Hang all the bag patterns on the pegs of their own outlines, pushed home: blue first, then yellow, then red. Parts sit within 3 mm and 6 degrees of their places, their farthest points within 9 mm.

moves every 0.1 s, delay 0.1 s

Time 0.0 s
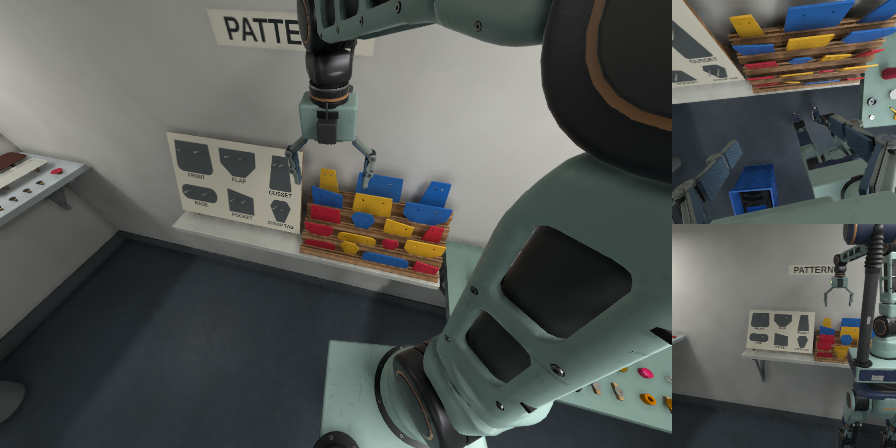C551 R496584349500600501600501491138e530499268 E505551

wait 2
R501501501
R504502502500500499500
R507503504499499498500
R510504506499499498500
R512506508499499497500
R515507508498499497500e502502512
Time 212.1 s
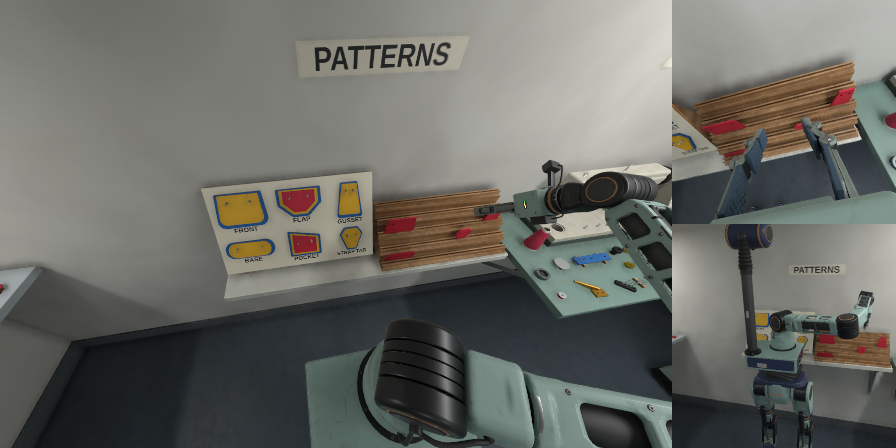C548 R623620372488576564598501518061e616584243 E490548

R550514515503500500500e504518518
R548513517503501499500e505517523
R546516520503501500500
R545520523504501500500
R539524527
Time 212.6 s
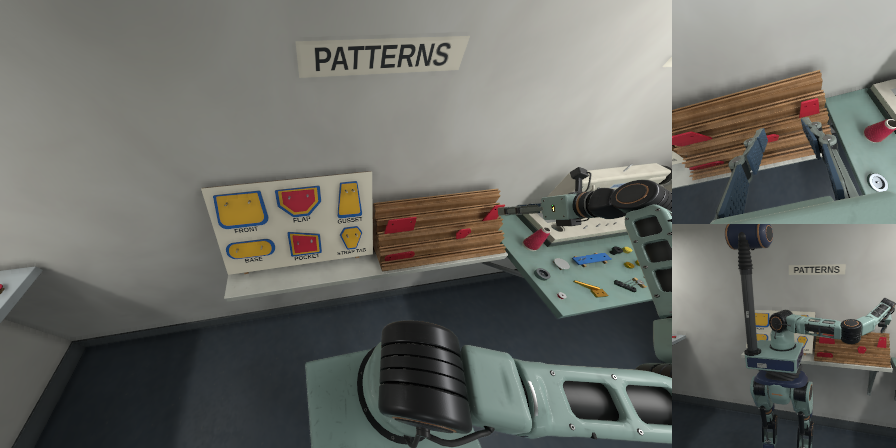C548 R650629382487572568598501518061e618593257 E490548

R530527530502501499500
R518525529502501499500e497516533
R510523525
R503515518
R500509512
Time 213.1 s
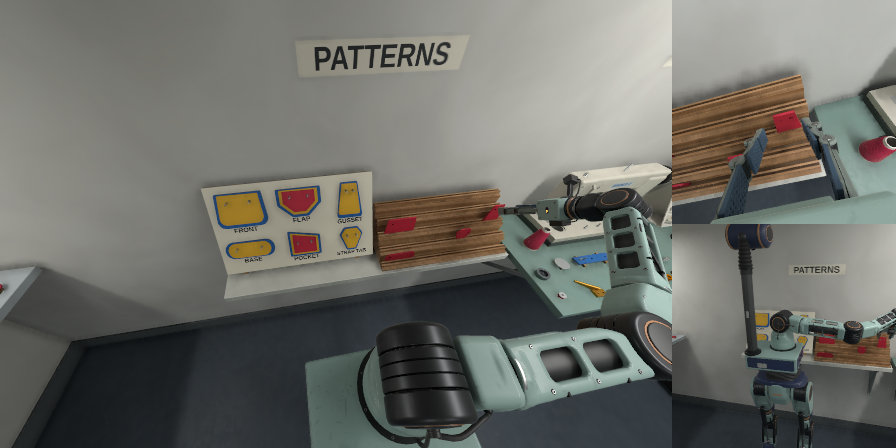C548 R659642395487571569598501518061e617599275 E490548

R499505506
R500502504
R500501502
hold
hold
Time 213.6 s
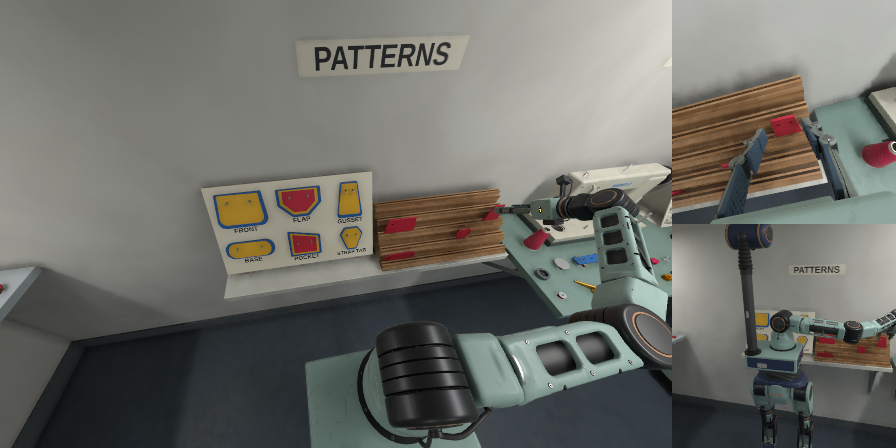C548 R659644397488571570598500517061e617599276 E490548

hold
R500503503
R500506507
R498510510499501500500
R498511511
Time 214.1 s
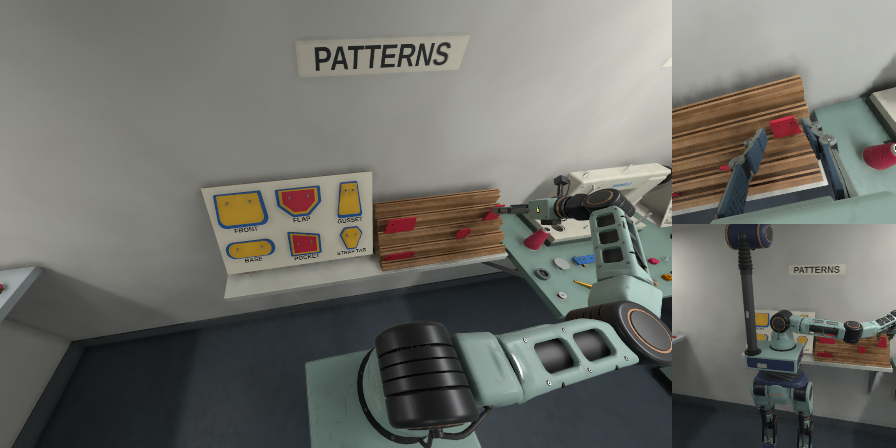C548 R658646399488571569599500517061e616600279 E490548

R498510509500500500500
R499507507
R500504505
R500502503
hold
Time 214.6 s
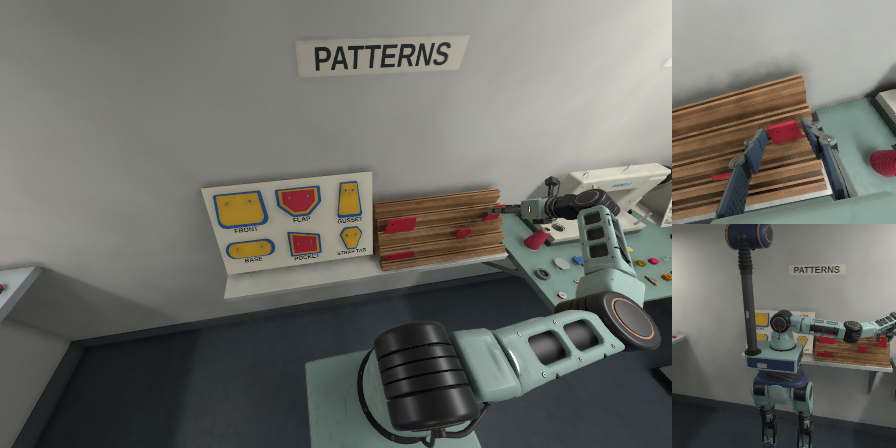C548 R658650403488571569599500517061e615601282 E490548

hold
R500500500500500500475
hold
hold
hold
hold
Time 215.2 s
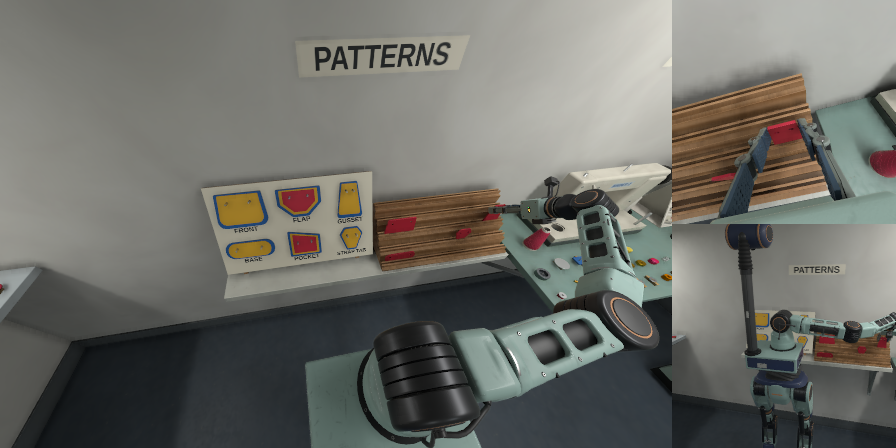C548 R658650403488571569599500517049e615601283 E490548

hold
hold
hold
R500493500
R499484499
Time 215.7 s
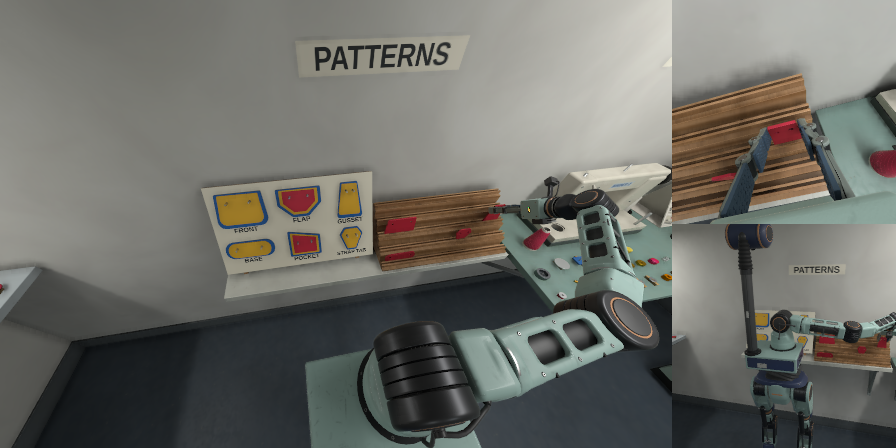C548 R658650403488571569599500517048e616601282 E490548

R497472498
R494464497e503484493
R485458494499500500500e504481487
R475456492498500500500e504478481
R467460488497500500500
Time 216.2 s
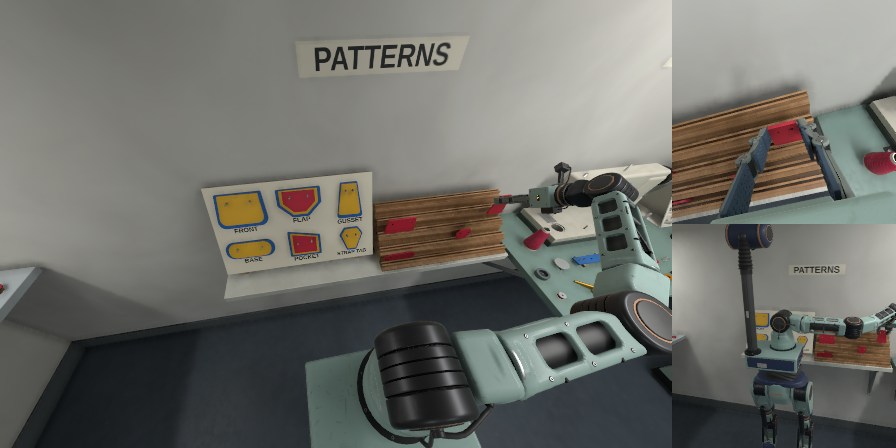C548 R653632401489572569599500516048e617591276 E490548

R460466485496499500500
R455474484495499500500
R452478484495499500500e499476479
R450482484495499500500e498479482
R450484484495499500500e497479484
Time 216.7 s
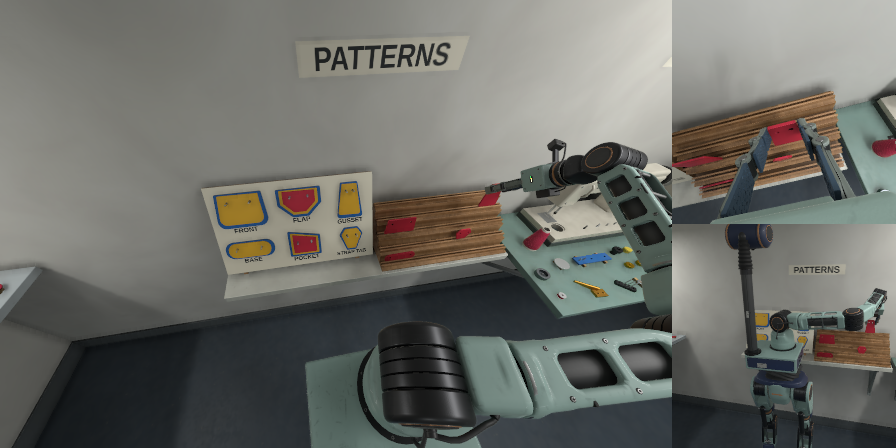C548 R630615393490577563599499516048e618577264 E490548

R449486483495499500500e497480488
R449488484496499500500e496480489
R448490485496499500500e495479492
R447491485496499500500e494478495
R447492486496500500500e493477498
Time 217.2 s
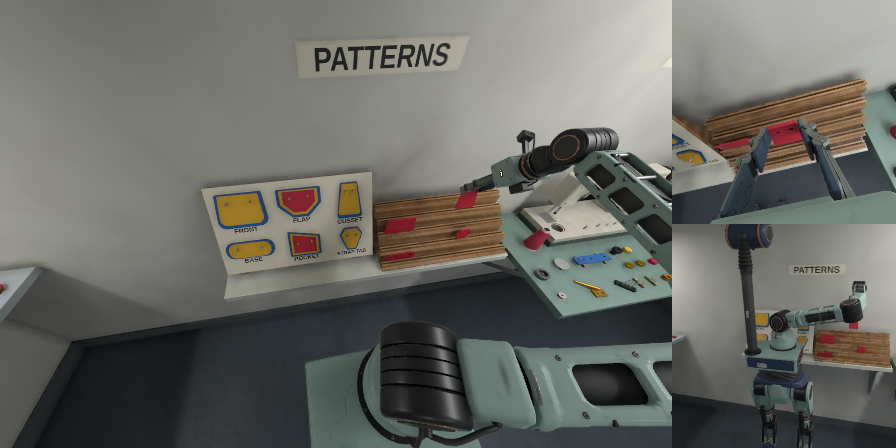C548 R602609384491582557599499517048e615565258 E490548

R447493486496500501500e493478501
R447494487496499501500e492478505
R447495488496499500500e492478508
R446497488496499499500e491478512
R446498489496499500500e489477516
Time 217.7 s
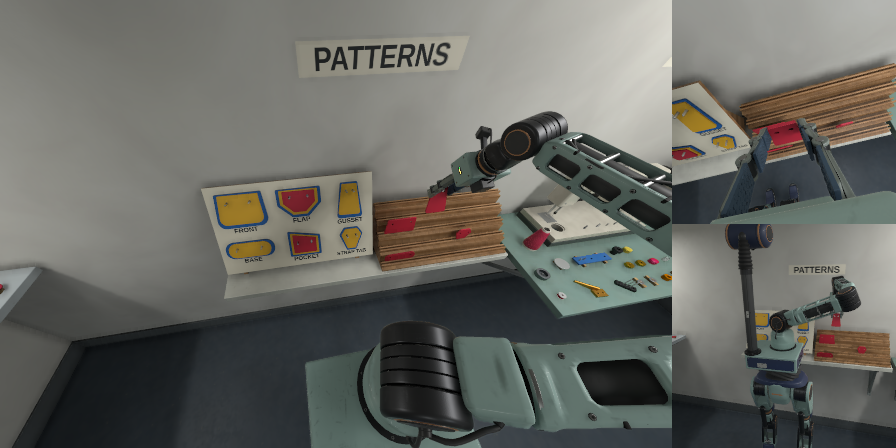C548 R572605377492586551599500517048e610552260 E490548

R447499491496500500500e487476520
R446500492496500500500e486476524
R446501494495499500500e484477529
R446503497495499500500e480477534
R446505502495500500500e476478540
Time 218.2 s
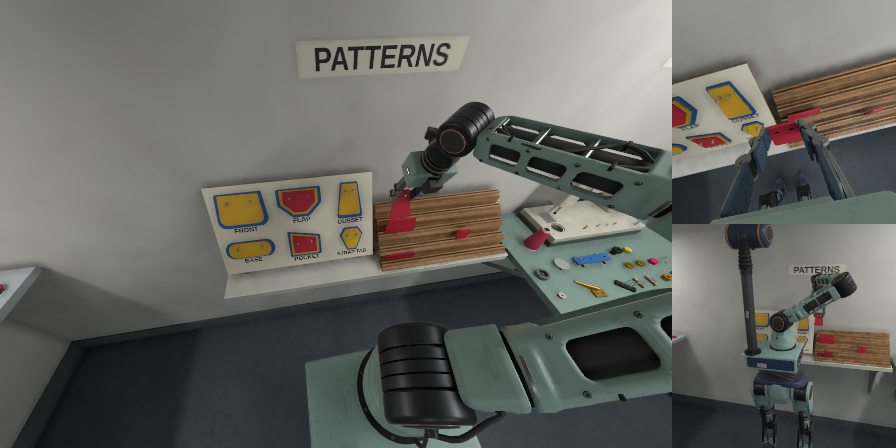C548 R542605372493590544599500517048e601538275 E490548

R448508507495500500500e473481544
R451512516495499500500e471486550
R458515525496499500500e471493551
R470515529498500500500e476501543
R482514527e484506532
